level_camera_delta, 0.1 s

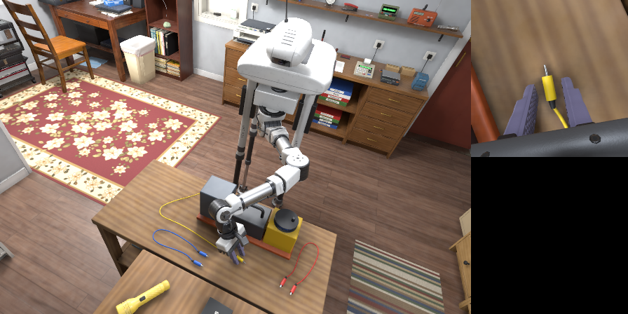R 96 931 468, 36 90 -25, -58 0 -82, 30. Base. Camera 1807, 6 68 73, 100 -9 0

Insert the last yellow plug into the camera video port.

R500503500500500501470 B500500500
